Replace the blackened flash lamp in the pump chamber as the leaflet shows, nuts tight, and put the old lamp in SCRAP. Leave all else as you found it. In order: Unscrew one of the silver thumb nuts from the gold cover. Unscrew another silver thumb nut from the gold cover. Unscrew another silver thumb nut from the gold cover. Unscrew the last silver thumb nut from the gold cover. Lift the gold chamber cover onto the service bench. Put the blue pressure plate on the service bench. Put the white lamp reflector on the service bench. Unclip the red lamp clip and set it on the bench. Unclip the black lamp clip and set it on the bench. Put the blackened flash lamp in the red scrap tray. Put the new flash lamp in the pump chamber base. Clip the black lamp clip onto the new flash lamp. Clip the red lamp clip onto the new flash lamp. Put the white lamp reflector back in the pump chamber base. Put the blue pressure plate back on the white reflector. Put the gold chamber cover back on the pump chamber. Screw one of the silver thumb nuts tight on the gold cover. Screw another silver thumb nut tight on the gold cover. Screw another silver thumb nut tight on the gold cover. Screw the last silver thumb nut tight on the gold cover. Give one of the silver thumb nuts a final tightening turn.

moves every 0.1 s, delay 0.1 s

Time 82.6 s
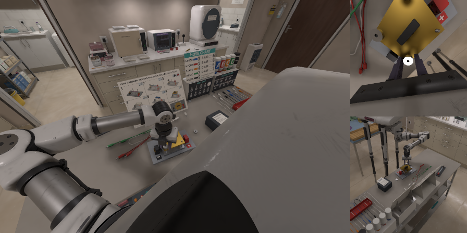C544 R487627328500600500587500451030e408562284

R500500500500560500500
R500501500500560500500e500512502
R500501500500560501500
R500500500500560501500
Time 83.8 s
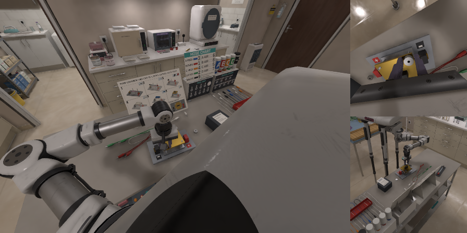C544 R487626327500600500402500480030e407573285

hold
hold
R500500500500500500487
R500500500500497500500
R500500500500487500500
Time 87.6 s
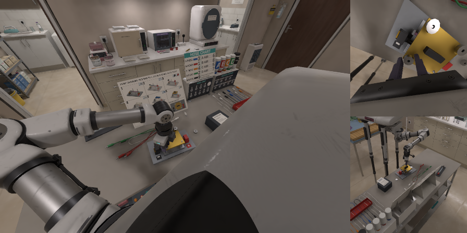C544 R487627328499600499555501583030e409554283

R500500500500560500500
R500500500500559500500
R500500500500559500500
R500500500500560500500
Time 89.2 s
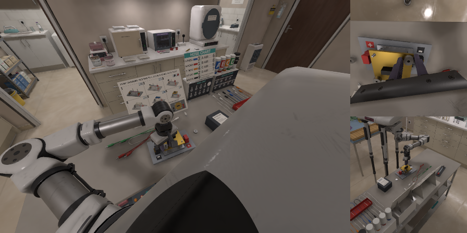C544 R487627328500600500409500459030e407573285

R500500500500559500500e499509500
R500500500500556500500
R500500500500535501500
R500500500500512501500
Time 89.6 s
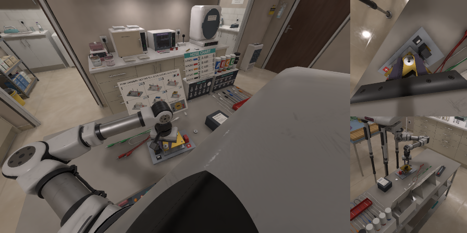C544 R487627328500600500405500531030e407576286

R500500500500502500500
hold
hold
R500500500500499500487
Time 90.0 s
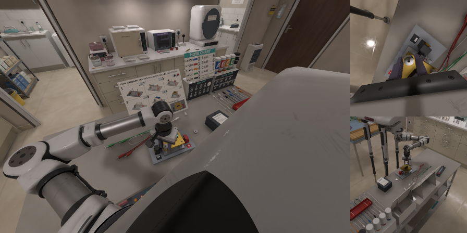C544 R487627328500600500406500533030e407576286

R500500500500496500500
R500500500500483500500
R500500500500468500500
R501500500500454500500
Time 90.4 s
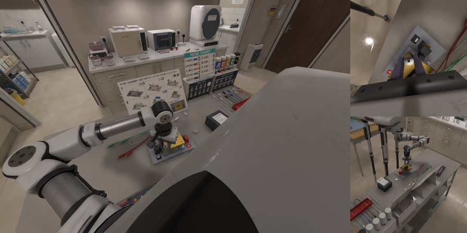C544 R487627328500600500401500516024e407575285

R500500500500445500500e500497500
R500500500500441499500
R500500500500440499500
R500499500500440500500
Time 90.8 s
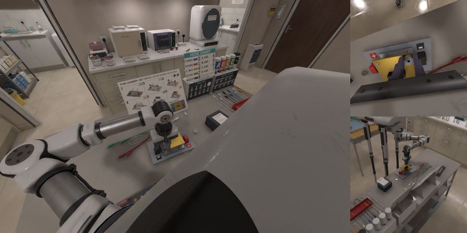C544 R487627328500600500421499439024e407572285

R500499500500440500500
R500499500500440500500
R500499500500440500500
R500499499501440500500
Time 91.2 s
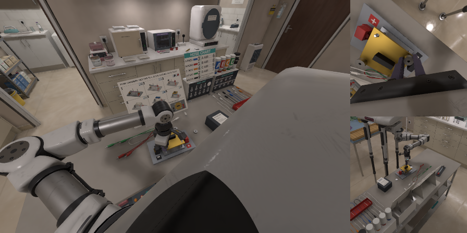C544 R487627328499600499499499400024e407568285

R500499499501440500500
R500499499500441499500
R500499499500441499500
R500498499500440500500
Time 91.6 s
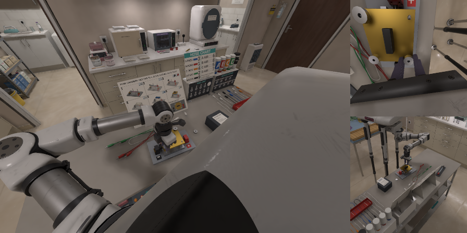C544 R487627328500600500584500445024e408563284

R500498499500440500500e502489499
R500498499500440500500
R500498499500440500500
R501498499500440500500
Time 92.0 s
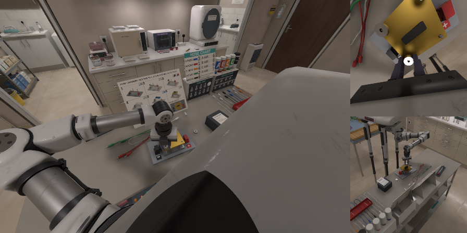C544 R487627328499600500598501521024e409557284

R501498499500440499500
R500498499500441499500
R500499499500441500500
R500499499500440500500
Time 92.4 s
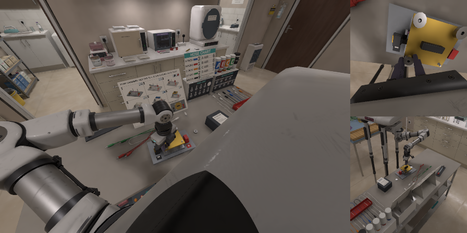C544 R487626328500600500545500589024e410550283

R500499500500444500500e504487498
R500500500500465499500
hold
R500500500500498500500
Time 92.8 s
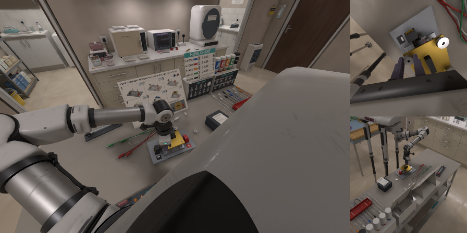C544 R487626328500600500482500598024e411547282

hold
hold
R499491499500506500500
R495482498500514500500
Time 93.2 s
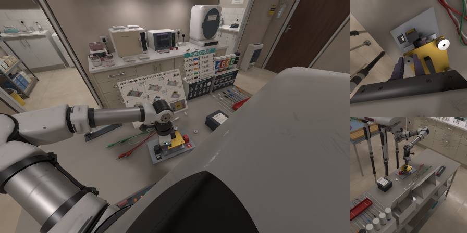C544 R487624327500600500484500599024e411546281

R481479495500530500500
R467481492500545501500
R459488489500552501500e477522459
R456494488499553501500e477529458
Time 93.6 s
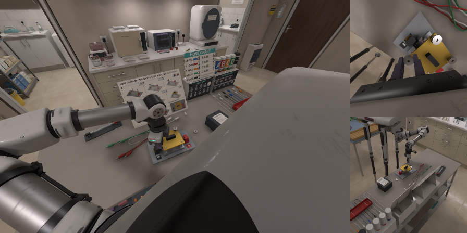C544 R474617324500600500542500591024e404551268

R455498488499554501500e482526457
R455500488500554501500e486525456
R457507488500555501500e490529461
R461517489500556501500
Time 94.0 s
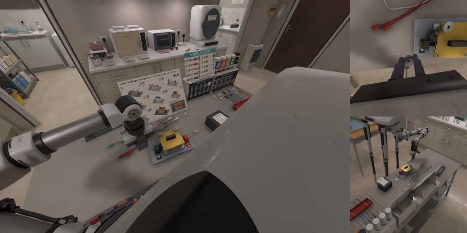C544 R457617320500600500591500541024e397563249

R472530492499556501500
R484541496500556501500
R494546499500555501500
R499545500500553501500
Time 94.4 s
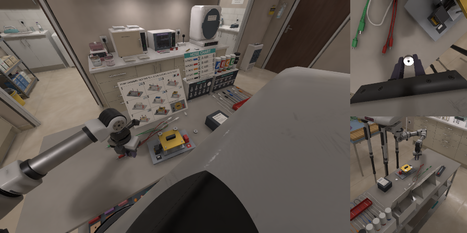C544 R447631317500600500592500460024e396576242

R500535500500540500500
R500523500500525500500e500513499
R500514500500512500500e500510499
R501510500500504500500
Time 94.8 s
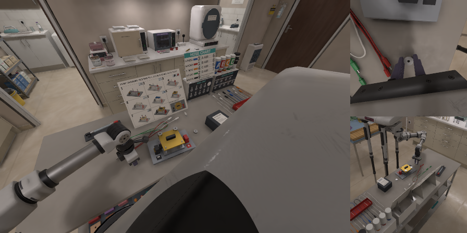C544 R447644317500600500560500420024e396582242

R500505500
hold
hold
R500500500
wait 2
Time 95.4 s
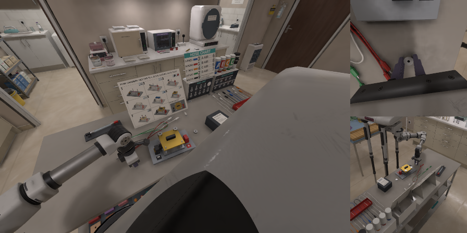C544 R447646317500600500559500419024e396583242

hold
R500500500500500500512
hold
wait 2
R500498500500501500500
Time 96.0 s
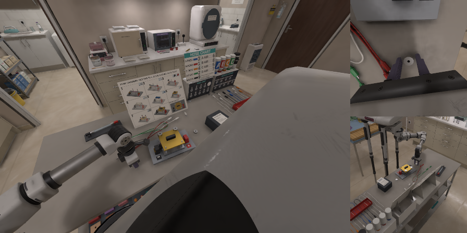C544 R447646317500600500559500419036e396583242

R500488500500505500500
R501476500500512500500
R502466502500530500500
R504460504500546500500
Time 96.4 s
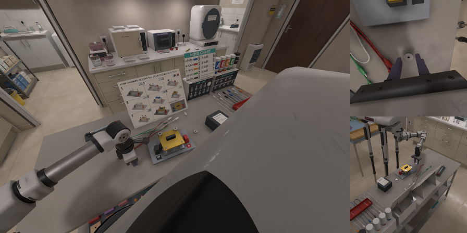C544 R447637317500600500538500408036e396577242

R508459509500553500500e501485515
R513461513499554501500e501490525
R520468519499554501500e502490534
R525476524499554500500e506492543
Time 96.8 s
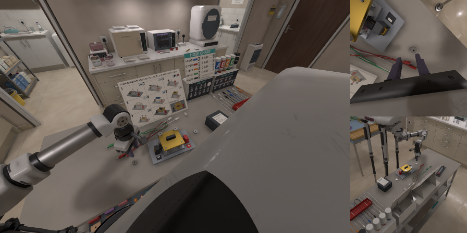C544 R453621322499600500460500408036e397572252

R528484528499554500500e508498547
R530492531500554500500
R532497531500554500500
R532500531500553500500
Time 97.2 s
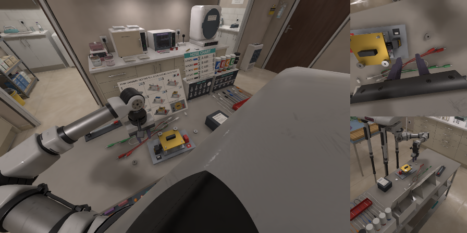C544 R466616335500600499406500466036e402571273

R530501530500551500500
R526502526500547500500
R519506518501540500500
R511510511501531500500
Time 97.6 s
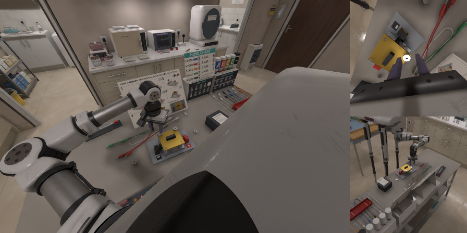C544 R477617346500600499406500534036e409573288

R505507505501517500500
hold
hold
hold
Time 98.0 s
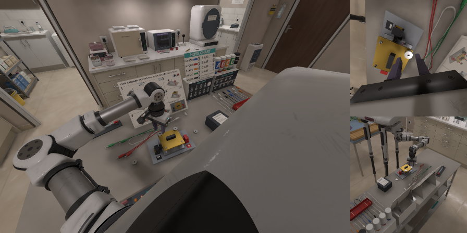C544 R478619347500600500412500548036e410574290

R500508500500507500500
R501515500499514500500
R501517500500511500500e500513501
R500515500500505500500
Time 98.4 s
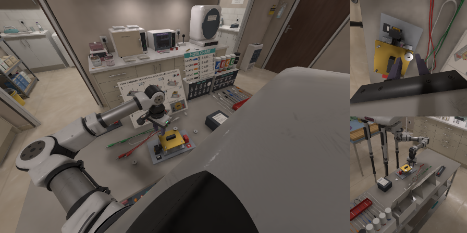C544 R478623347500600500420500560036e410577290

R500512500500502500500
R500508500
hold
hold
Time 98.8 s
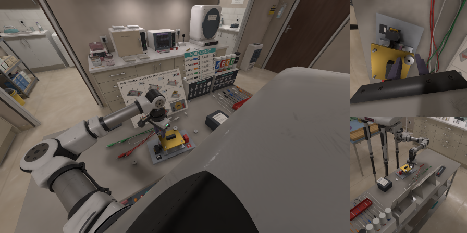C544 R478627347500600500421500561036e409579290

hold
R500501500500500500476
hold
R500500500
hold
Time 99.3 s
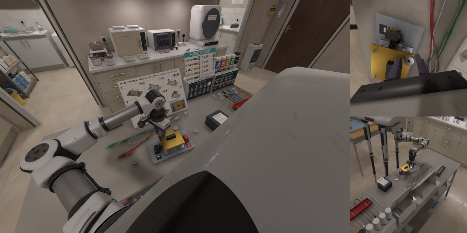C544 R478627347500600500421500561030e409579290

hold
hold
hold
hold
R500500500500489500500
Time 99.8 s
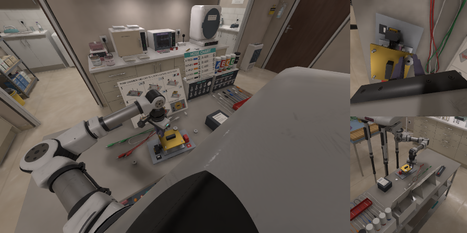C544 R478627347500600500421500561022e409579290

R500500499500469500500
R500500499500452500500
R501500499500444500500
R501500499500441499500
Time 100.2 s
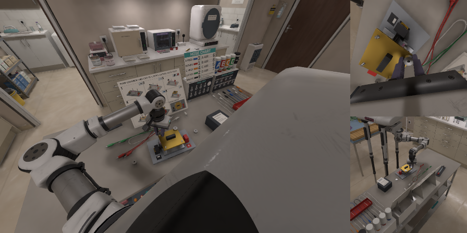C544 R478627347500600500400499492022e409578290

R501500499500440499500
R501500499500440500500e499501500
R501500499500440500500
R501500500500440499500
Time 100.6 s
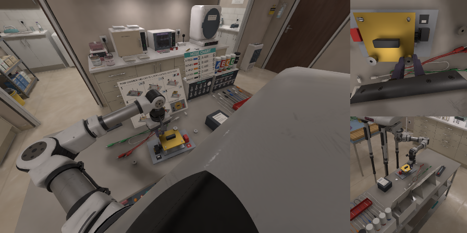C544 R478627347500600499444499417022e409577290

R501500500500440499500
R501500500500440500500e499500500
R501500500500440500500
R501500500500441500500
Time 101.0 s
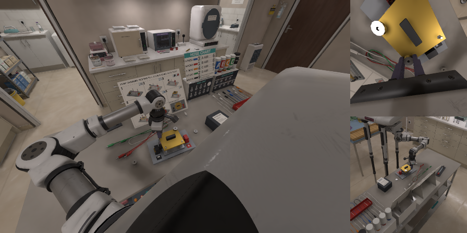C544 R478628347500600499520499402022e409577290

R501500500500441500500
R501500500501440500500
R501500500501440500500
R501500500500440500500
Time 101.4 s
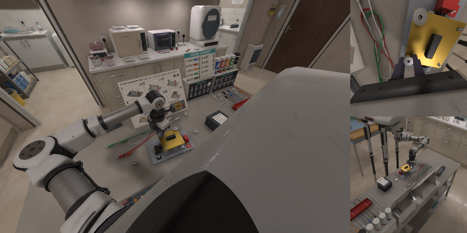C544 R478628347500600499589500454022e409575289

R501500500500440500500
R501500500500440500500e500499500
R501500500500440500500
R501500500500440500500
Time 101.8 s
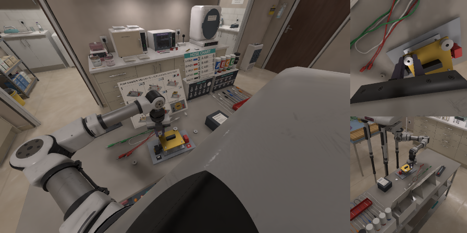C544 R478628347500600499591500541022e409573289

R500500500500441500500
R500500500500441500500
R500500500500440500500
R500500500500440500500
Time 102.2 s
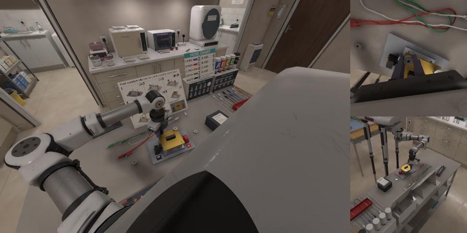C544 R478628347500600499525501597022e409570289

R500500500500440500500e501495500
R500500500500453500500
R500500500500477500500
hold
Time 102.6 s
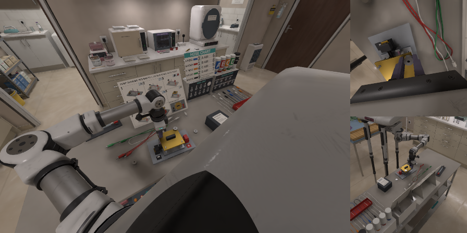C544 R478627347500600500462500592022e409568289

hold
R500500500500501500510
R500500500500503500508
R500500500500513500500
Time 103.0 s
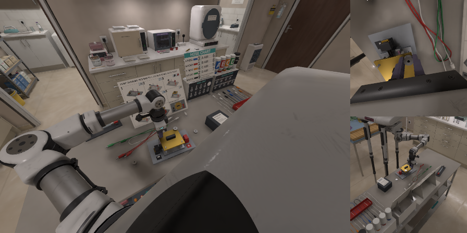C544 R478627347500600500463500593022e409568289

R500500500500525500500
R500500500500541500500
R500500500500553500500e500507501
R500500500500559500500
